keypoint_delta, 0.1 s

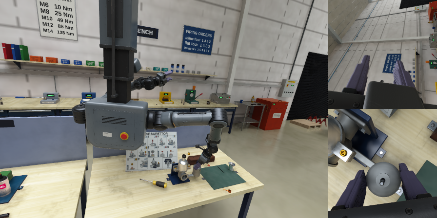R 321 723 1010, -38 91 18, 43 0 90, 59. L 54 65 1192, 70 -31 64, -1 89 45, 46. Base. Camera 841, 2 27 96, 100 -9 0

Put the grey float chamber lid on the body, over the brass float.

R500502500502501505498501496 L500500500500499500500499500 B500500500
